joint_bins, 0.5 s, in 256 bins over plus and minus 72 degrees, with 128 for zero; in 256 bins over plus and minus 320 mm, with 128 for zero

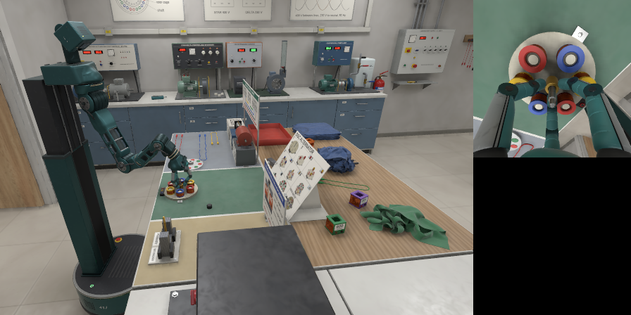R joints 20 18 113 17 -94 160, 487 -114 46, 0 -1 -100, -99 -12 0, 23, tips 0 -21 152, 18 10 152, -15 9 153. Torso joints 663. Base. Camera 791 -1304 752, -1 91 -42, 100 1 -1

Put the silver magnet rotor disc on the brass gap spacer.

114 124 147 129 115 131 88 128 123 128 132 130 128 123 131 128 128 128 128 128
